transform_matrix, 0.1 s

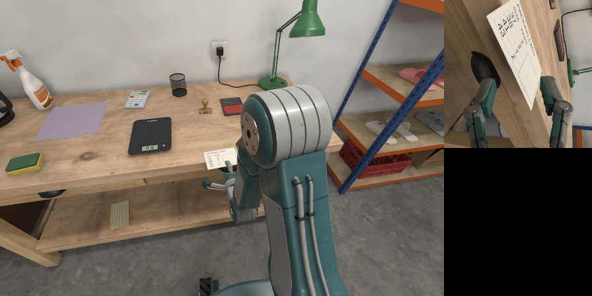R 484 87 893, 94 13 -30, 33 -25 91, 42. Base. Head -6 46. Camera 22 147 1484, 69 -7 -72, -10 -100 0
matrix: -0.045 0.328 0.944 0.484 0.958 -0.253 0.134 0.087 0.283 0.910 -0.303 0.893; gripper: 0.042
base: 0.000 0.000 0.000
head: -0.098 0.798

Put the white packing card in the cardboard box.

matrix: -0.115 0.122 0.986 0.486 0.987 -0.100 0.128 0.087 0.114 0.987 -0.109 0.886
